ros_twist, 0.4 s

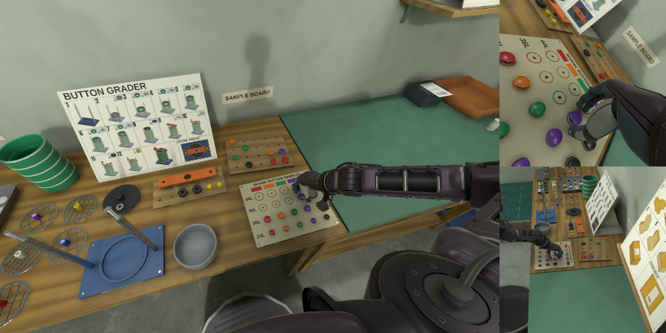R 376 -301 28, 0 0 -100, 96 29 0, 31, tips 12 17 105, 20 61 106, 5 62 106, -8 33 53, -18 33 47. Base. Head -20 51. Camera 122 -29 582, 59 -21 -78, -34 -94 0

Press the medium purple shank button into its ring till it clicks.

twist: {linear: {x: 0.055, y: 0.010, z: 0.003}, angular: {x: 0.00, y: 0.00, z: 0.00}}
gripper: {position: 0.031}
thumb: {thumb_x: 0.000, thumb_y: 0.000, thumb_z: 0.000}
index: {index_x: 0.000, index_y: 0.000, index_z: 0.000}
middle: {middle_x: 0.003, middle_y: -0.001, middle_z: 0.001}
ring: {ring_x: 0.000, ring_y: 0.000, ring_z: 0.003}
little: {little_x: 0.001, little_y: 0.000, little_z: 0.006}
cmd_vel: {linear: {x: 0.000, y: 0.000}, angular: {z: 0.000}}
head: {pan: 0.00, tilt: 0.00}
